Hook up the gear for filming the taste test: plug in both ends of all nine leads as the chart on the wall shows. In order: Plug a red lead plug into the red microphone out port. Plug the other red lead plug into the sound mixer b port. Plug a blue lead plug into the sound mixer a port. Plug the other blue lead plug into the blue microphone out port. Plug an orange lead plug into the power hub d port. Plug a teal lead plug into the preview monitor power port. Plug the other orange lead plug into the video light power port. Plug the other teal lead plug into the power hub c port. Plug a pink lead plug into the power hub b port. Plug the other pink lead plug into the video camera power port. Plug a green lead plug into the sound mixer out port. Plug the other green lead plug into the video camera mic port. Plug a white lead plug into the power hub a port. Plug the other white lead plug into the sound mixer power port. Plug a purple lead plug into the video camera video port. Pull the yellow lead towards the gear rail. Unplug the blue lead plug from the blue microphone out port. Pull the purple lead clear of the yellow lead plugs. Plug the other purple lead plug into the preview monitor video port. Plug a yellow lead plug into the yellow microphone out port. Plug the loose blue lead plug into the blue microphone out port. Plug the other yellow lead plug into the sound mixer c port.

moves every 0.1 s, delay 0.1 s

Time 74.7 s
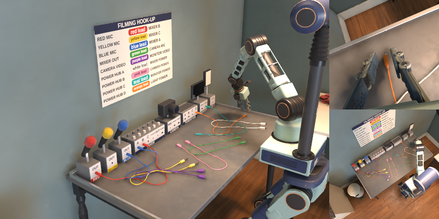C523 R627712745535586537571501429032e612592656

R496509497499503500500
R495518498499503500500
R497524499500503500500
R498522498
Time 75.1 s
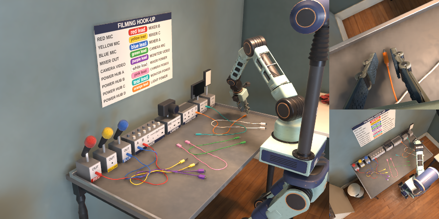C523 R626718744537587534567501426032e609597659

R499514499
R500506500
hold
hold
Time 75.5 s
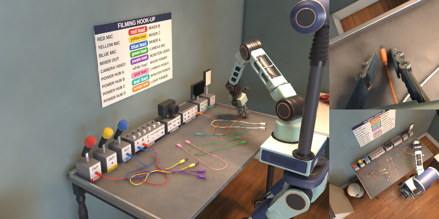C523 R625723743537586534567501426032e607599660

R500502500500500500490
R500502500500500500490
R500502500500500500471
R500501500
hold
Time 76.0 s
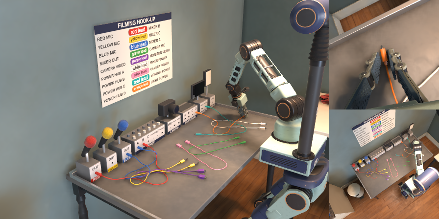C523 R625723743537586534567501426012e607599660

hold
hold
hold
R500496500
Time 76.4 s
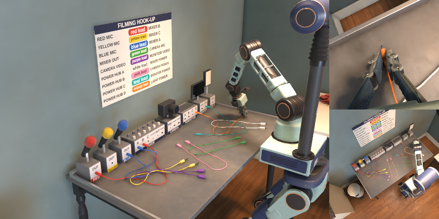C523 R625723743537586534567501426011e607599660

R499488500500499500500
R496477503499495500500
R492468507498489500500
R487466514496481500500
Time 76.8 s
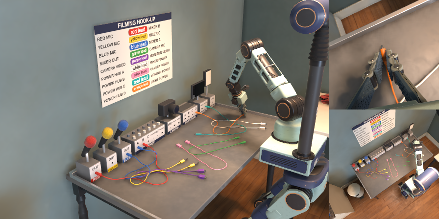C523 R624716744535586536571500429010e611594657

R483471519494474500500
R481480523493470500500e536494508
R479488525493468500500
R479494525494467499500
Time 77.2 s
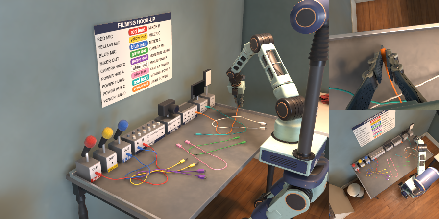C523 R616705753521590539592494462011e625591660

R478498525497466497500
R478499525502466497500
R478501524506466497500
R480503522509467499500
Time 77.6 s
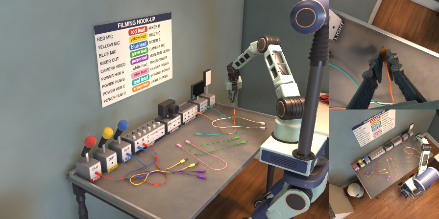C523 R607704764505590544599489512011e633595665

R481505521512467501500
R482509521513467503500
R481514521513467504500
R481518521512470505500
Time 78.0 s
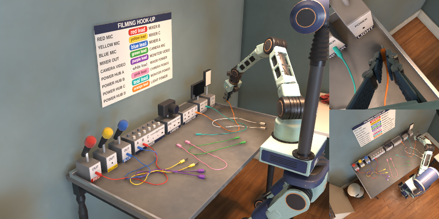C523 R599706773480581555582483555011e647603671

R480521521510474506500
R482519519507481505500
R487514515504490503500
R491509507
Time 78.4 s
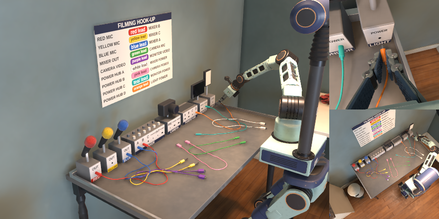C523 R591714782457573554561479576011e663624680

R495505502
R498501500500500500500
R499500500
hold
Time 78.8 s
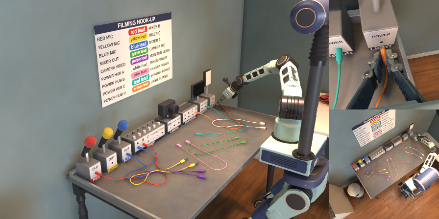C523 R590715783456572554560479577011e662626680

hold
R500499500497500497500e497502501
R499498501495501494500
R499499501494501493500
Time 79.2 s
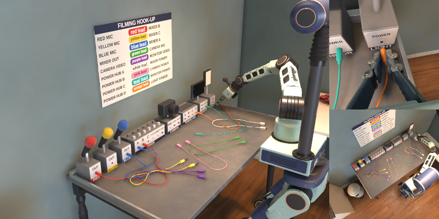C523 R590715783458575552559479578011e660626681

R499499501494501493500
R499499501494501493500
R498498501494501493500
R499498501494501494500
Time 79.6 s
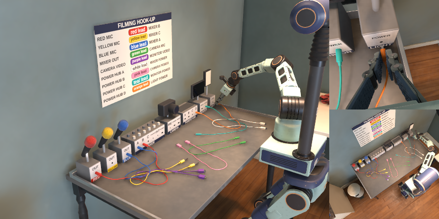C523 R589715784467583545559481579011e653627682

R499498501494501494500
hold
R499500500499500498500
hold
